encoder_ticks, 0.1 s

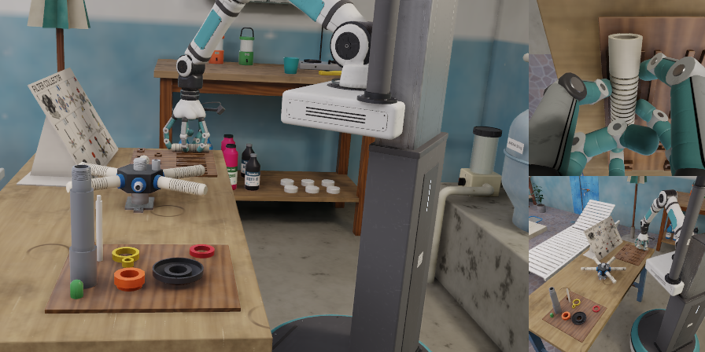R joints 8 52 91 0 37 -80, 631 -83 23, 0 0 -100, 32 95 0, 55, tips 0 -20 147, 42 -12 148, 16 22 148, -35 48 147, 20 7 93. Torso joints 667. Base. Camera -483 1528 482, 44 -85 -27, -88 -47 6
2143,2637,3088,2049,2465,1137,55,0,-20,147,42,-12,148,16,22,148,-35,48,147,20,7,93,667,0,0,2048

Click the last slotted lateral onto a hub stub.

2143,2638,3088,2049,2464,1139,40,0,-5,136,29,-10,145,7,7,141,-24,35,146,20,7,93,667,0,0,2048
